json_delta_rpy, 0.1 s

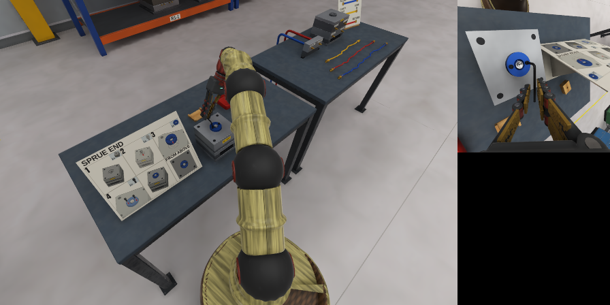R 636 -402 184, 8 50 -86, 25 83 50, 16. Camera 29 128 909, 41 -46 -79, -75 -66 0

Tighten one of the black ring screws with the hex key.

{"arm": {"position": {"x": -0.1, "y": 0.6, "z": -0.1}, "rotation": {"roll": -2.8, "pitch": 0.5, "yaw": 0.4}}}
